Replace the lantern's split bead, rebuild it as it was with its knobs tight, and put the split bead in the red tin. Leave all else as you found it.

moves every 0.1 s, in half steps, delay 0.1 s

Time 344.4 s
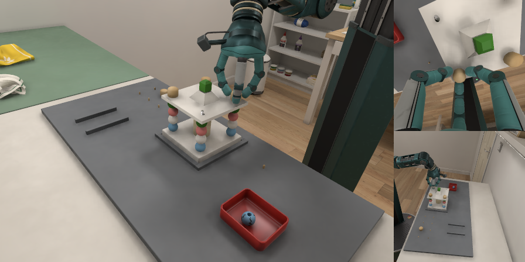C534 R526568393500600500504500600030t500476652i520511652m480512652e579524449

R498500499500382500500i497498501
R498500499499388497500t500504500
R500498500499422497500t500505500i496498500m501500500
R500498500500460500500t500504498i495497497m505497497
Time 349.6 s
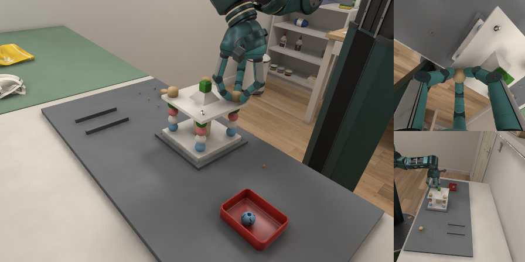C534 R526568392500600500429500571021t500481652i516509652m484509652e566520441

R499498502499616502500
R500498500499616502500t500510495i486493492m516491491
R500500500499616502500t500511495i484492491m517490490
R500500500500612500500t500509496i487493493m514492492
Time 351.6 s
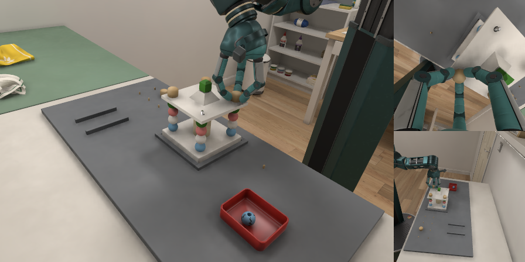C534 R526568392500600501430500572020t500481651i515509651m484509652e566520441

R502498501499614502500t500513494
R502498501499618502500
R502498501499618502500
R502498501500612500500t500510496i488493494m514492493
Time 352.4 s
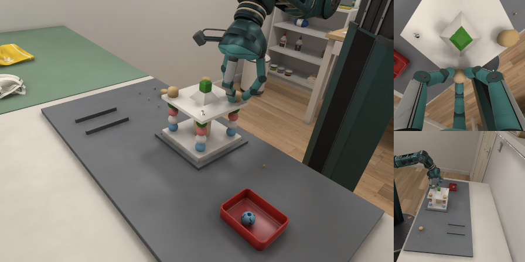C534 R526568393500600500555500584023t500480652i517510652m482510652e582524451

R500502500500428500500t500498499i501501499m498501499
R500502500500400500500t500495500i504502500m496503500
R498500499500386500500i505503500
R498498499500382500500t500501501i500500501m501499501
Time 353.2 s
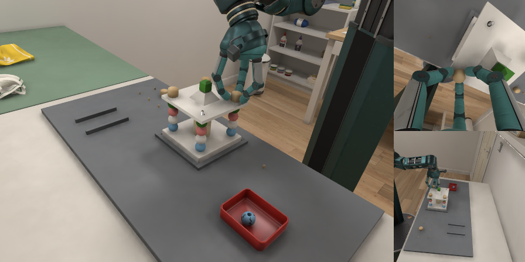C534 R526568392499600500430500572026t500479652i518510653m482511652e569521443

R500500500500492500500t500501499i496498498m503498498
R500500500500518500500t500507496i489494494m510494494
R499500502500558500500t500512494i483490490m516491490
R500500500500594500500t500509496i487493493m513493493
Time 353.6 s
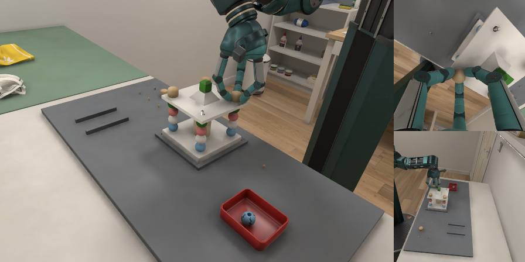C534 R526568392500600500431500572022t500481651i516509652m483510652e567520441

R502498501500614500500
R502498501500616500500t500510496i487492493m514492493
R502498501500618500500t500511495i485491491m516491491
R500498500499612502500t500509496i487493493m513492493
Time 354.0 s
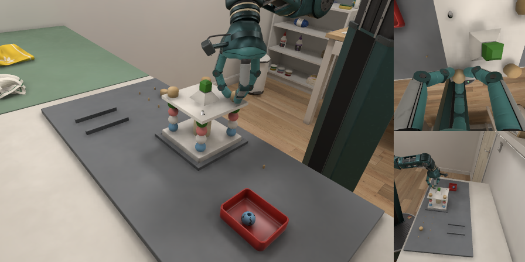C534 R526569393501600501502499600021t500481651i516509652m484510652e576523448

R501498498499590502500t500503499i496498498m504497498
R501498498499560502500t500499500i501500500m499500500
R500498500499514502500t500498500i501501500m499501500
R500498500500470500500t500498500i501501500m499501500
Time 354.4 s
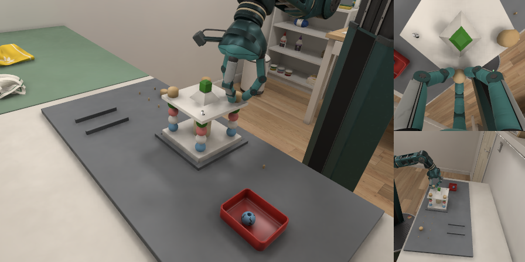C534 R526568392500600500555500583024t500480652i517510652m482510652e582524451

R500500500502428501500t500497500i501501500m498501500
R500502500502398501500t500496500i505503500m496502500
R500502500500384500500t500496500m496502500
R498500499499382497500t500501501i497498500m502499500
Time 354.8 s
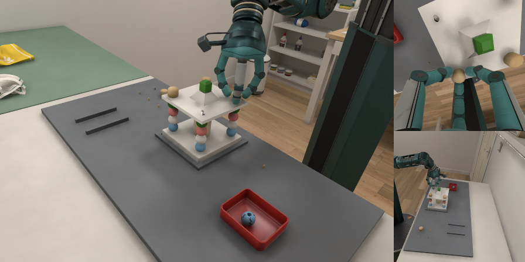C534 R526568393500600501503499600031t500476652i520512652m479512652e579524449

R498498499501384498500t500503501i496498500
R498498499500390500500
R500500500498422499500t500505500i496498500m504498500
R500500500499460497500t500501500i499500500m501500500
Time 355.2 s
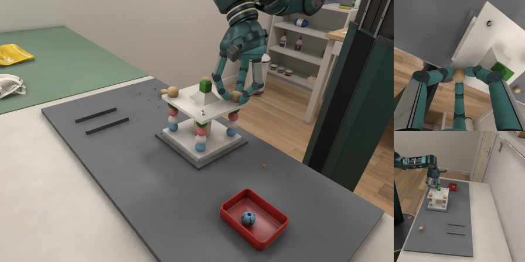C534 R526568392499600500431500572026t500478653i517510652m481511652e569521443

R500500500501492498500t500505498i493496497m507496497
R500500500502508501500t500509496i488493494m512493494
R500500500502510501500t500510495i487492493m513492493
R500498500500506500500
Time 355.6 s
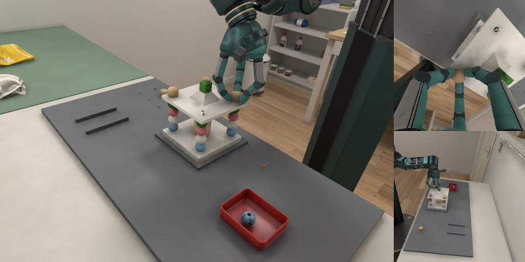C534 R526568392500600500427500568021t500481652i516509652m483510652e566520441

Rt500510495
Ri487493493m513493493
R500498500500508500500i487492492
R500498500500546500500t500510495m514492492
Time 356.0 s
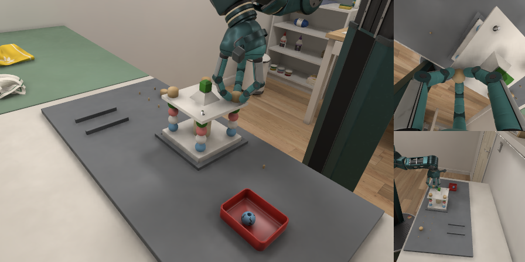C534 R526568392500600500428500569021t500481652i515509652m484509652e567520442

R502498501500588500500t500511495i486492492
R502498501499612502500
R502498501499618502500t500512494i485491491m515491491
R500498500500618500500t500513494i484490491m516490491
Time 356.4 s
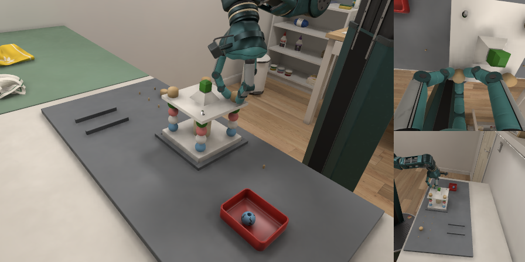C534 R526569393500600500482500598020t500481652i515509651m484509651e574523446

R500498500500612500500t500510495i488493493m512493493
R501498498499590502500t500503499i496497498m504497498
R501498498499558502500t500499500i501500500m499500500
R501498498499512502500t500498500i501501500
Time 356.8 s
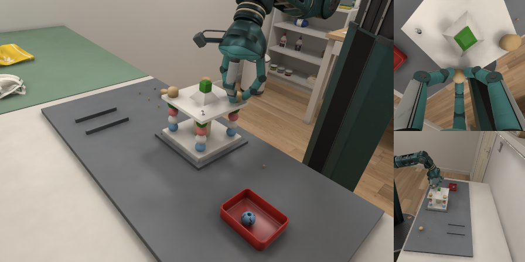C534 R526569393500600500550500586022t500481652i516509652m483510652e582524451

R500500500500470500500t500498500i501501500m499501500
R500502500501428498500t500498500i501501500m498501500
R500502500501400498500t500496500i505503500m496502500
R498500499500386500500t500496500i505503500m496502500
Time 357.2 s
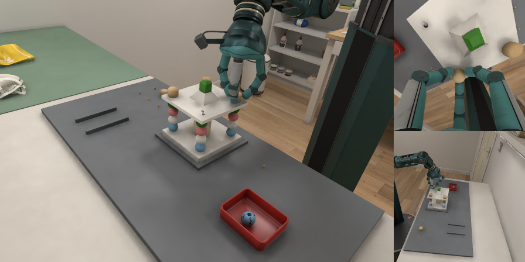C534 R526568393500600500524499597027t500478652i518510652m481511652e581524450

R498500499500382500500t500502501i498499501m502499501
R498500499500382500500
R500500500499388497500i496498500m504498500
R500498500499422497500t500505500i496498500m505497500
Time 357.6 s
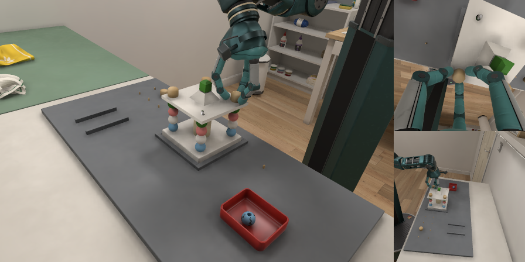C534 R526569392499600500444499583026t500478653i518511653m481511653e571522445

R500498500500460500500t500505498i494497497m505497497
R500500500500492500500t500509496i488493494m512493494
R500500500500518500500t500510495i486492492m514492492
R499500502500558500500i487493493
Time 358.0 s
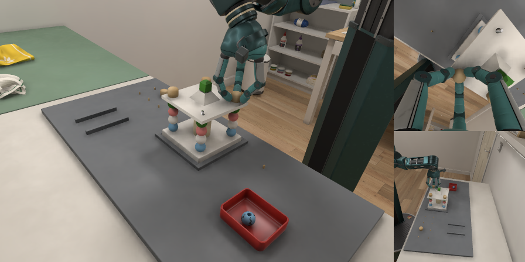C534 R526569392500600500425500566021t500481652i516509652m483510652e566520441

R499500502502594501500
R499498502500614500500
R500498500500618500500t500510495i486492492m515492492
R500498500499616502500t500512494i484491491m517490491
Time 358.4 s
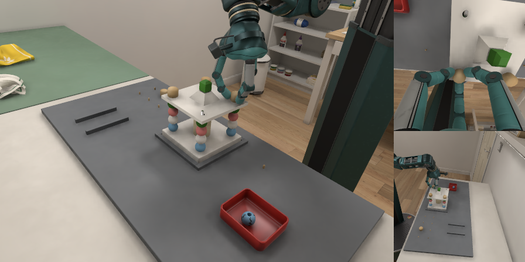C534 R526569393501600500482500598021t500481652i516509652m483510652e574523446

R500498500499612502500t500509496i487493493m513492493
R500498500499590502500t500503499i495497498m505497498
R499498497497560501500t500499500i501500500m499500500
R499498497500514500500t500498500i501501500m499501500
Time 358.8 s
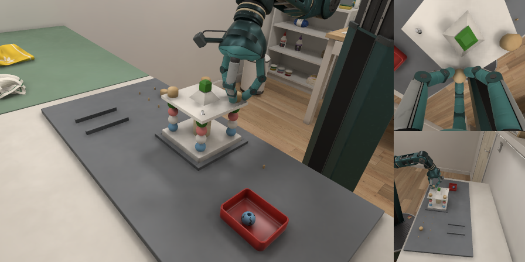C534 R526569393500600500550500586022t500481652i516509652m483510652e582524451

R500500500500470500500t500498500i502501500m499501500
R499502502500428500500t500497500m498501500
R501502503500398500500t500495500i505503499m496503499
R500500500500384500500t500495500i505503500m496502500
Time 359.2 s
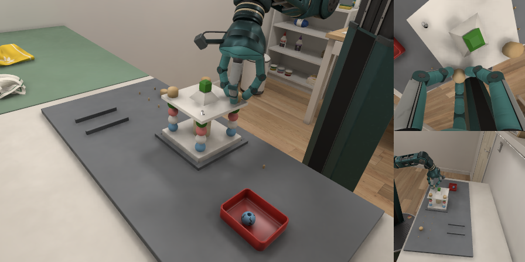C534 R526569393500600500524500597027t500478652i518511652m481511652e581524450

R498500499500382500500t500503500i497498500m503498500
R498500499501384498500t500504500i497498500m503498500
R498498499501390498500t500504500i496498500m504498500
R499498497500422500500t500504500i496498500m504498500
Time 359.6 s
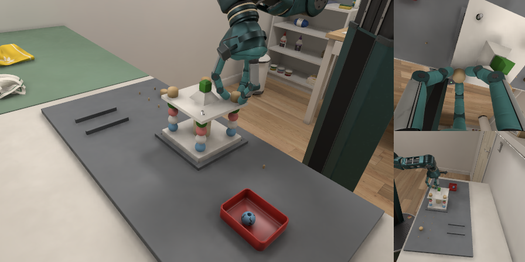C534 R526569393500600500444500583027t500478652i519511652m481511652e571522445

R501498498500460500500t500499500m504498500
R502500501501492498500t500504498i495497497m506497497
R501500503501516498500t500509496i490494494m512493493
R499500502500558500500t500508497i491495495m510494495
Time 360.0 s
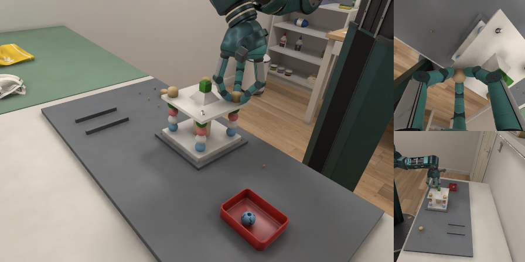C534 R526568392500600500425500567023t500480652i516509652m483510652e566520441

R500500500500594500500t500508497i490494495m511494495
R500500500500614500500t500509496i488493494m512493494
R501500503499618502500t500511495i486492492m514492492
R502500501499616502500t500512494i485491491m516491490
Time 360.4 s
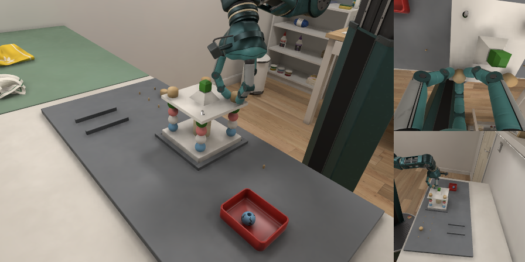C534 R526569392501600501482500598021t500481651i515509651m483510652e573523446

R502500501499612502500t500510496i488493494m513493493
R500498500499590502500t500503499i496498498m504498498
R501498498499560502500t500499500i501500500m499500500
R501500498500514500500t500498500i501501500m499501500
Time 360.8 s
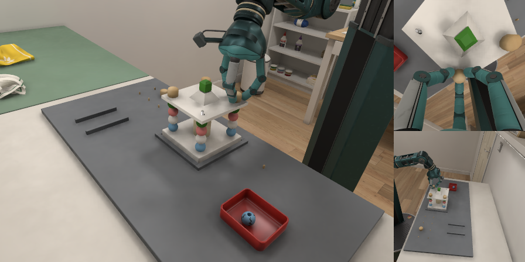C534 R526569393500600500550500586022t500480652i516509652m483510652e582524451

R500500500500470500500t500498500i501501500m499501500
R499500502501428498500t500497500i501501500m498501500
R500500500503398499500t500496500i504503500m496503500
R498500499500384500500t500496500i505503500
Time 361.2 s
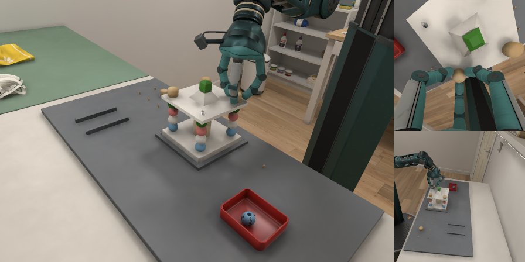C534 R526569393500600500524500597027t500477652i518510652m481511652e581524450

R498500499500382500500t500502501i498499501m502499501
R498500499498382499500i497498501
R500500500498390499500m504498500
R500500500501422498500t500505500i496498500m505497500
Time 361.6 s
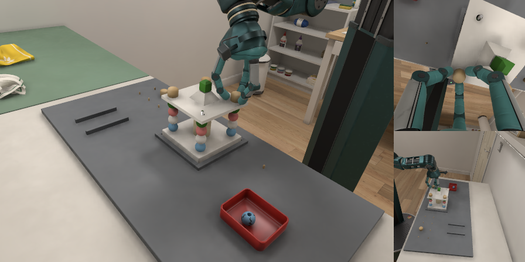C534 R526569392500600500444500583027t500478653i518511653m481511653e571522445

R500498500501460498500t500503499i496498498m504498498
R500498500500492500500t500507497i491495495m509495496
R500500500500510500500t500510495i486492492m514492492
hold
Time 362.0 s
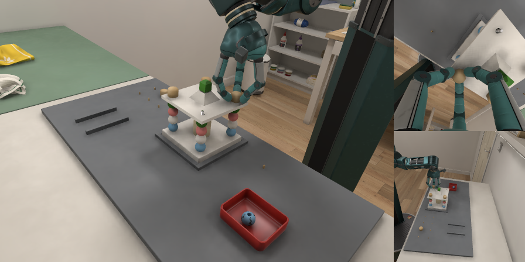C534 R526569392500600500425500566022t500481652i516509652m483510652e566520441

R500498500500506500500
Rt500509496
Rm514492492
R500498500500508500500
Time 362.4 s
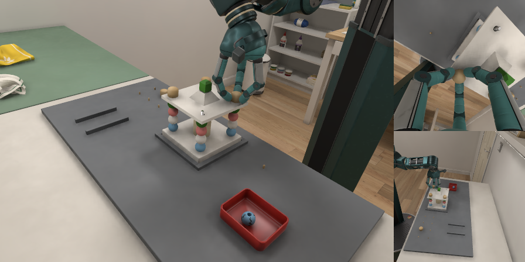C534 R526569392500600500428500569021t500481652i516509652m484509652e567520442

R499498502500546500500
R501498503502588501500
R501498503500612500500t500510495
R502498501499616502500i486492493m515491492
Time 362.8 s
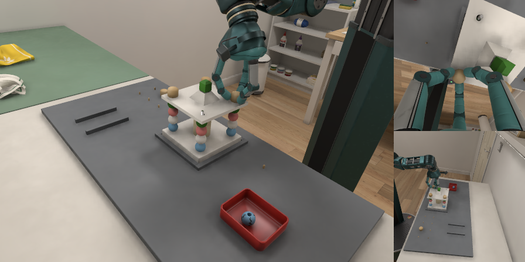C534 R526569393500600501462499592021t500481652i516509652m484509652e571522444

R502498501499618502500t500512494i484491491m517490490
R501498498499614502500t500509496i487493494m513492493
R501498498499590502500t500503499i496498498m505497498
R501498498499558502500t500499500i501500500m499500500
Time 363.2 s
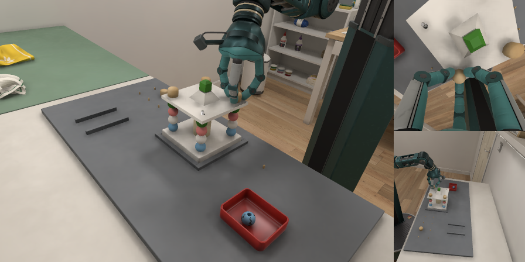C534 R526569393500600500541500591021t500481652i516509652m484509652e581524450

R500498500500512500500t500499500i501501500m499501500
R500500500500470500500t500498500i501501500m499501500
R500500500500428500500t500498500i501501500m498501500
R502502501500400500500t500495500i504503500m496502500
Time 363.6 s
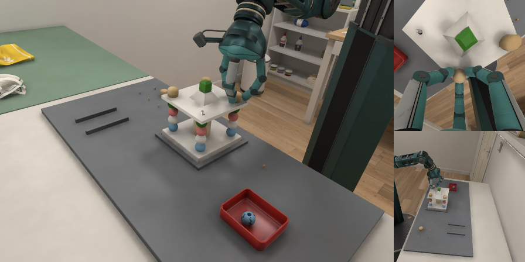C534 R526569392500600500541500591025t500479652i518510652m482511652e582524451

R500500500500386500500t500495500i505503500m496503500
R498500499501382498500t500502500i497499500m503498500
R498500499501382498500i496498500
R498500499500388500500
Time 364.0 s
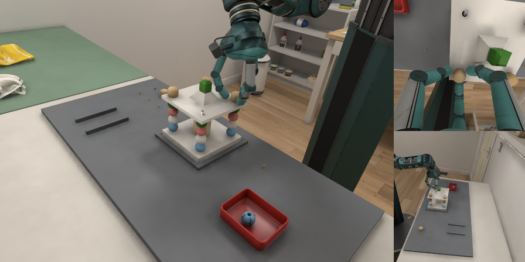C534 R526569393500600501462500593029t500477652i520511652m480511653e574523446

R498498499498422499500t500504500i496498500m504498500
R500498500499460497500t500504500m501500500
R500500500501492498500t500501499i497498498m504498498
R502500501502516501500t500506497i490494495m512493494
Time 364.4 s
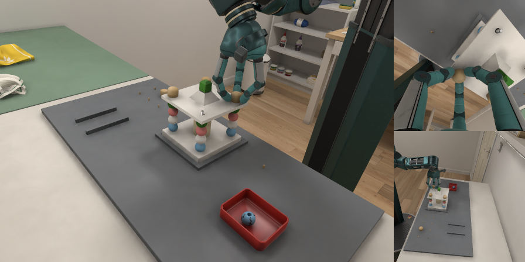C534 R526569392500600500424501565023t500480653i517510653m482510653e566520441

R500500500502558501500t500509495i486492492m515492492
R500500500500594500500
R502498501500614500500t500509496
R502498501499618502500t500510495i486492492m515491492
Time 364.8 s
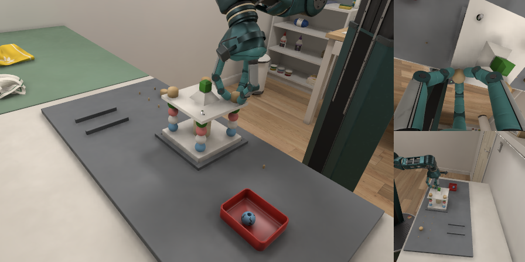C534 R526569393501600501462500592021t500480651i516509652m484509652e571522444

R500500500499618502500t500512495i484491491m516491491
R500498500499612502500t500510496i487493493m513492493
R501498498499590502500t500503499i496498498m504497498
R499498497499558502500t500499500i501500500m499500500
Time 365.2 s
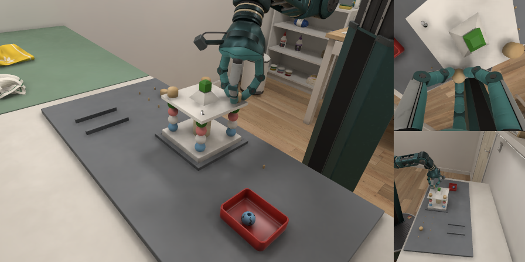C534 R526569393501600500540499591021t500480652i516509652m484509652e581524450

R498498499499512502500t500499500i501501500m499501500
R500500500500470500500t500498500i501501500m499501500
R500502500501428498500t500497500i502501500m499501500
R500502500501400498500t500495500i505503500m495503500
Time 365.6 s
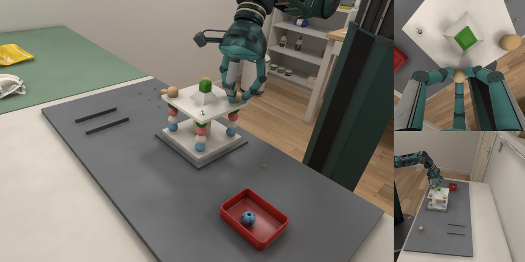C534 R526569393500600500541500591025t500478652i518510652m482510653e582524451

R498500499500386500500i505503500
R500500500500382500500t500502501i498499501m503498500
R500498500498382499500m504497500
R498498499499390497500t500504500i496498500m505497500
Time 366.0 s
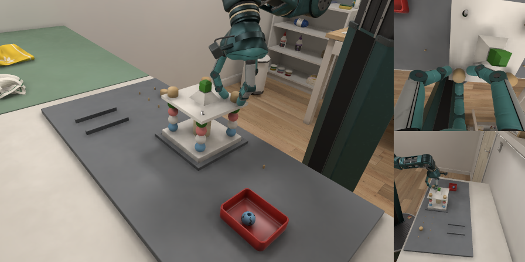C534 R526569393500600501462499592031t500476653i520512653m480512653e574523446

R498500499501422498500t500506500i495497500m504498500
R500500500500460500500t500504499i495497498m504497498
R500500500500492500500t500508496i489493494m511493494
R500500500500518500500t500510495i486492492m515492492
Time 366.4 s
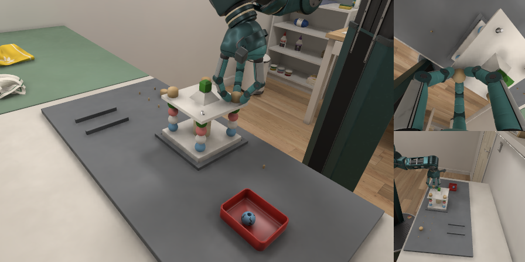C534 R526569392500600500424500565023t500480653i517510653m483510653e566520441

R500500500500558500500
R500498500500594500500
R500498500500612500500m513493493
R500498500500618500500
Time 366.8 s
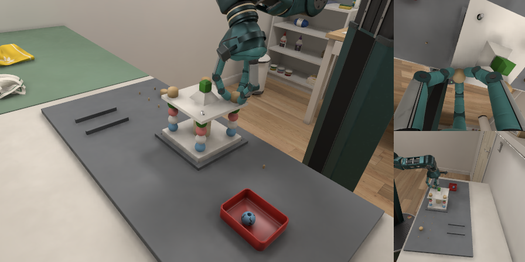C534 R526569393501600500462500592021t500481652i516509652m484509652e571522445

R500498500499618502500
R500500500499614502500t500507497i490495495m509495495
R500498500499590502500t500502499i497498499m503498499
R500498500499560502500t500499500i501500500m499500500
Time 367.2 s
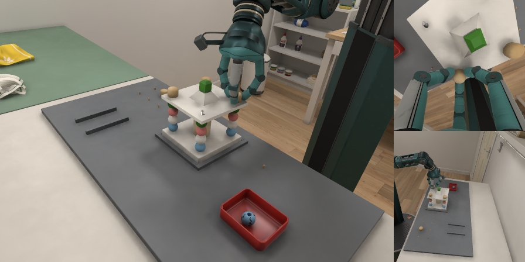C534 R526569393500600500540500591021t500481652i516509652m483510652e581524450

R501500498500514500500t500499500i502501500
R501502498500472500500t500498500i502501500m500500499
R500502500501436498500t500497500i502501500m499501500
R500500500501414498500t500502500i500500501m500500501
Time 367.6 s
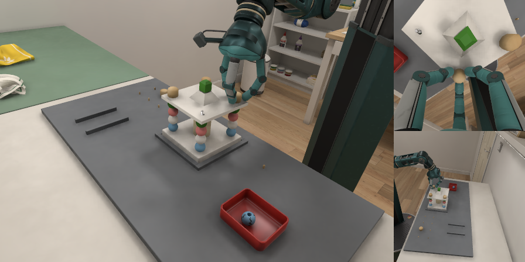C534 R526569392500600500542500591026t500478652i518510652m482510652e582524451

R500500500500404500500t500504500m499500500
R500500500500408500500i499500500
R500500500498434499500t500501499i496497498m504497498
R498498499498464499500t500507497i488493494m512493495
